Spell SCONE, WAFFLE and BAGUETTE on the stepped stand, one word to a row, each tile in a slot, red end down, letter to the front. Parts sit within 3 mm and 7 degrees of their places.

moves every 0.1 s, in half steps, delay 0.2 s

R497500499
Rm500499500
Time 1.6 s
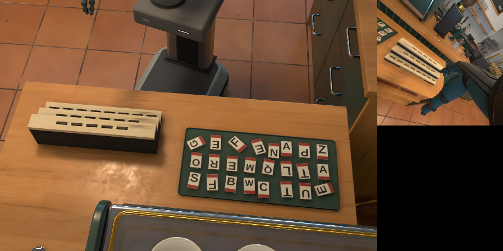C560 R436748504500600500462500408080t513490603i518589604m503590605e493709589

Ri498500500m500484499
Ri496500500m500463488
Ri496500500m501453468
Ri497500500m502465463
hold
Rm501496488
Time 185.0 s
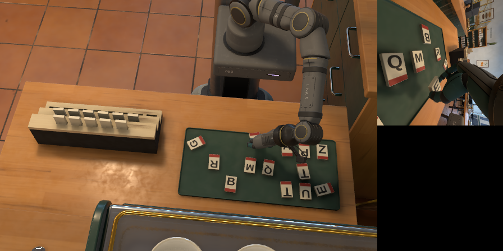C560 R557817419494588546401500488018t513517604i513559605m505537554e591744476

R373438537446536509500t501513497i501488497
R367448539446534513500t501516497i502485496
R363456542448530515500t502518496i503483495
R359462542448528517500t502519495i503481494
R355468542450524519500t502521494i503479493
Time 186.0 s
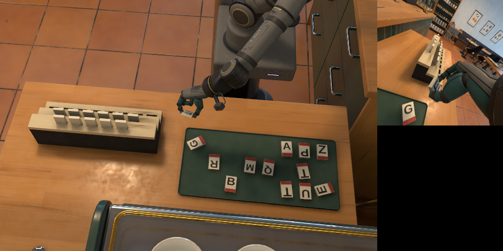C560 R501794433483595474408494538017t513518604i513559605m505538553e584723491

R347488540463508525500t502519495i502481494
R347492540465504525500t502518495i501482494
R345496540467502523500
R347500540469498523500i502482495
R347502538471496521500
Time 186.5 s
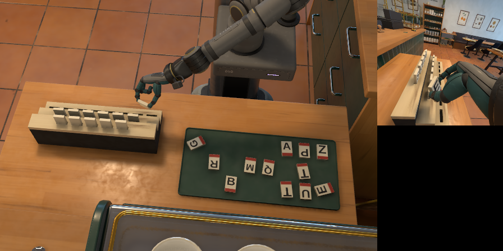C560 R468791441465579450412491547017t513518604i513559605m505538553e573725482

R347506538474492519500e354514486
R347508538476488517500e346522500
R347514538480484513500e342532512
R349520536484480510500e343544526
R353530536488476506500e345560540
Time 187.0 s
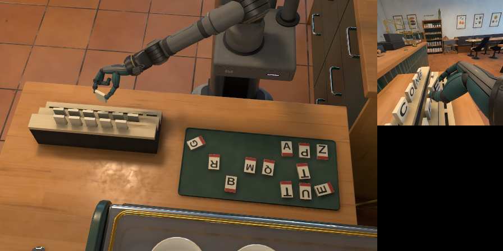C560 R437790448457563435412488547017t513518604i513559605m505538553e544727476

R357540534494470502500e349576552
R367554533498464500500e356598562
R381568531500462500500
R413582524500466500500t502517496i502483495
R442582517500472500500
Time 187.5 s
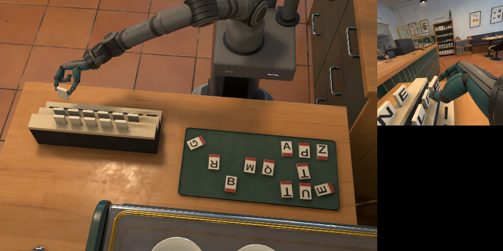C560 R403797456469553422405487529017t513518604i513559605m505538553e511740485

R472568509500482500500
R488550502
Rt502515496i501485496
R500512498t501509498i500491498
Rt501507499i500493499
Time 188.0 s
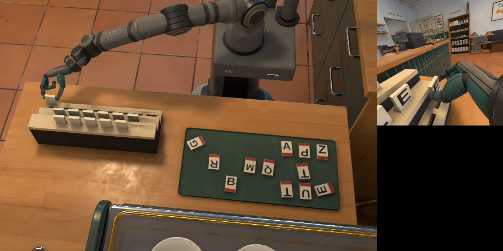C560 R391812460484554417401488511018t513518604i513559605m505538553e496761495

Rt501508499
Rt500509498i501492498
R500498500
hold
Ri501491498
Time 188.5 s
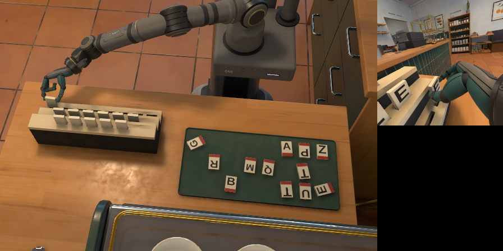C560 R391814460484554417401487511018t514518604i512560606m505538553e495762496

Rt501511498i502489498
Rt501512497i502488497
Rt501513497i502487497
hold
hold
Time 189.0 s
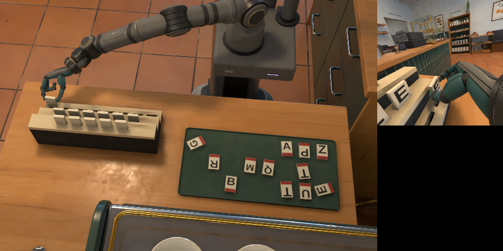C560 R391814460484554417401487511018t513518604i513559605m505538553e495762496

R502500498
hold
hold
R502498498
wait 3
R502500500500498502500
R502502500500498504500
R502504498500498504500
R502504498500500504500
R502506498
R504506498
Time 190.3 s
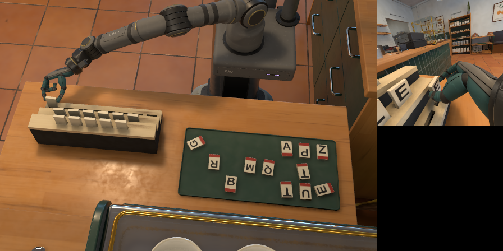C560 R391814459484553417402486510018t513518604i513559605m505538553e495762496

R504508498
R504508498
R504508500
R502508500500498498500
R498508500500498492500
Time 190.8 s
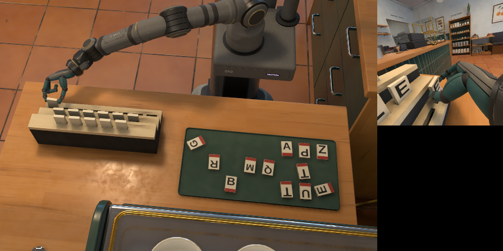C560 R391816459483553417402485510018t513518604i513559605m505538553e495763495

R496510500500500486500
R494510500498500484500
R494510500498500486500
R496508500500500490500t501514497i502485496
R498506500500500492500t500513498i501487497
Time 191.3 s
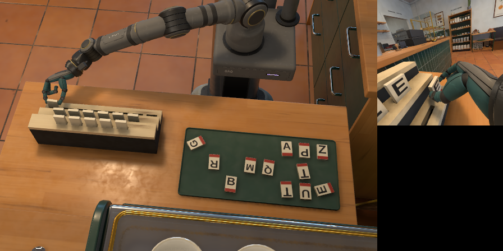C560 R391818459487554417401491510018t513518604i513559605m505538553e494765497

hold
R500502500i502487497
Rt501512497i502488497
Rt501511498
Ri501489498
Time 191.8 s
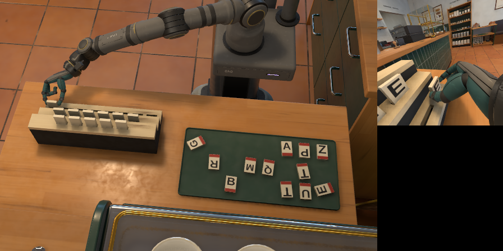C560 R390819459490554416401497510018t512518604i512559605m505538553e493767498

hold
Rt501506499i501494499
Rt500501500i500499500
Rt500499500i500501500
Rt500498500i500501500
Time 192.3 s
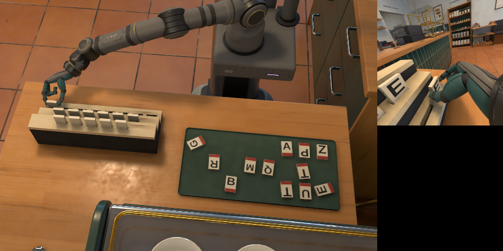C560 R390819459490554416401497510018t512518604i512560605m505538553e493767498

Rt499498500i500501500
Rt499497500i500502500
Rt500497500i500503500
Rt500498500i500502500
Rm500499503
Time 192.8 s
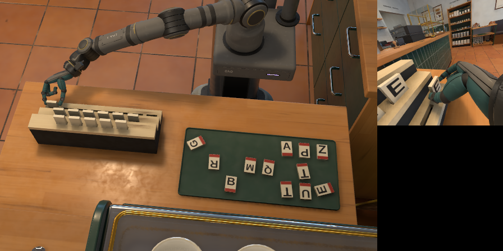C560 R390819459490554416401497510023t512515605i512563606m505538553e493767498

Rm500499506
Rt501500500m500499506
Rm500500505
R500498502m500500504
R502496510
R507490522502504500500
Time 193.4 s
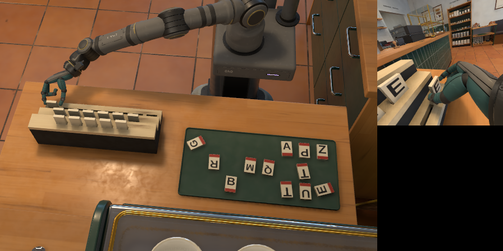C560 R390819459490554416401497510024t512513605i512564606m505536559e493767498

R513484540502508500500
R525478547506514500500
R543474549512522498500
R567472538520530495500
R595472522528538491500e592386432
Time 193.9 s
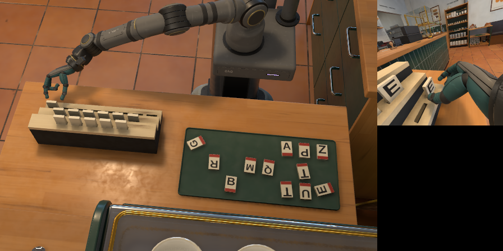C560 R391818464488554417401497513024t513513605i512564606m505536562e495761497

R616474505534542487500e616388429
R632478489538542483500e630398437
R639482478538538481500e633410455
R645486466537534479500
R647490458535528477500
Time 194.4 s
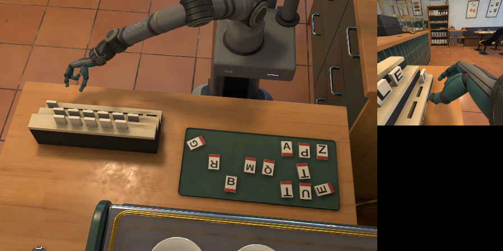C560 R411812471470571436408497540024t513513605i512564606m505536562e514738484

R649492452533524477500
R649492450531520477500e589448526
R649492448531516477500
R647492444529512477500
R647494442527508477500
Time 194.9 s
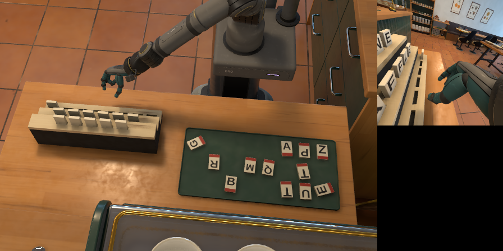C560 R443810463472588463418499558024t513513605i512564606m505536562e540723482

R647496440527506477500
R646498438525502477500
R646498436525500479500
R646498434523498479500
R646500434524494481500
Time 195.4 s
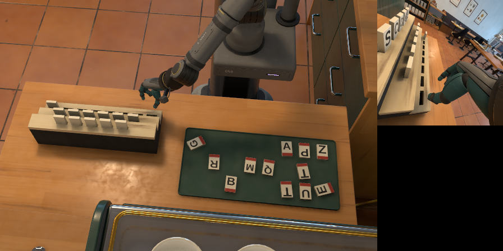C560 R476810452485598483422499563024t513513605i512564606m505536562e551718487

R646502434522492481500
R644502434522488483500
R644504432520486483500
R644506432520482485500
R642506432518480488500
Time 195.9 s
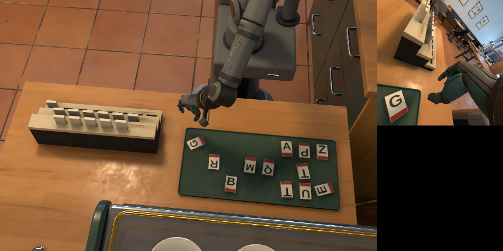C560 R508810439499600500419499559024t513513605i512564606m505536562e559719484

R642508432516476490500
R640508432514472492500
R640512432510468492500
R638514430506464496500
R636518430504458496500
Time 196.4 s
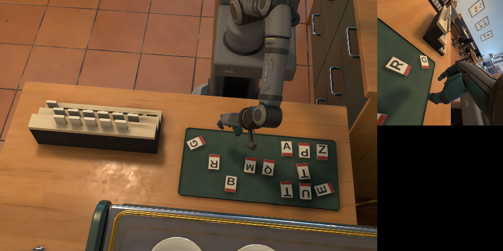C560 R540812424506599514410499545024t513513605i512564606m505536562e568727477

R634522429502450498500
R620528435500448498500
R597534443498450500500
R567536458498458500500
R537534475498472500500
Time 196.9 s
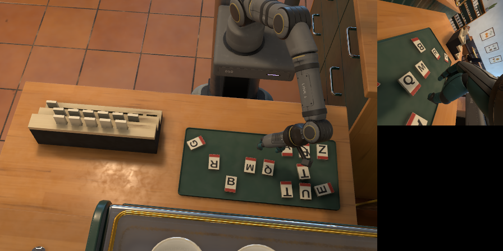C560 R567815411503598519401500517024t513513605i512564606m505536562e578740470

R518526488500484498500
hold
hold
hold
hold
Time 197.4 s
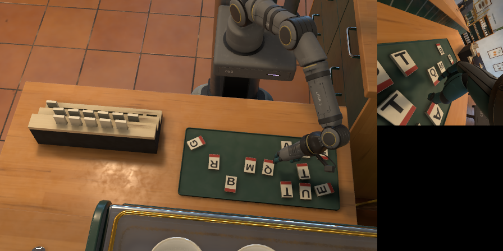C560 R579822404499598520400500492024t513513605i512564606m505536562e583747468

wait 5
R496500500
hold
hold
hold
hold
B500509500
R498498500 B501523500
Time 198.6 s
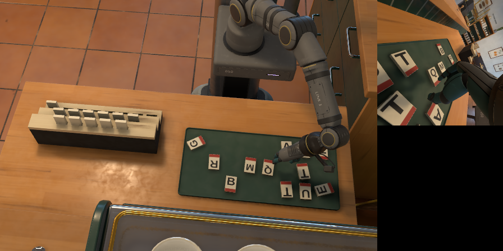C560 R579823404499598519400500492024t513513605i512564606m505536562e583746468

B501536499
B501539499
B501532500
B501516500
hold
